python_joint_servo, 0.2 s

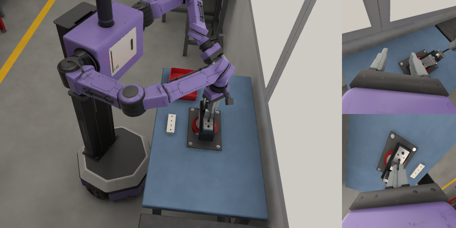R joints 96 10 96 64 -46 -122 -56, 575 -18 1066, 1 0 -100, -46 -89 0, 4. L joints 108 74 75 135 30 65 47, 532 204 1085, 80 -18 -58, -21 -98 0, 60. Torso joints 772. Base. Camera 761 -841 1980, -26 59 -76, 87 48 7
right.servo_j([1.676, 0.181, 1.676, 1.123, -0.798, -2.138, -0.975])
right.gripper.move(0.004)
left.servo_j([1.884, 1.290, 1.310, 2.355, 0.525, 1.136, 0.813])
left.gripper.move(0.060)
torso.move(0.772)
base.move(0.000, 0.000, 0.000)

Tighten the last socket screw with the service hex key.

right.servo_j([1.754, 0.189, 1.540, 1.123, -0.731, -2.030, -0.375])
right.gripper.move(0.000)
left.servo_j([1.878, 1.289, 1.307, 2.354, 0.518, 1.131, 0.818])
torso.move(0.774)
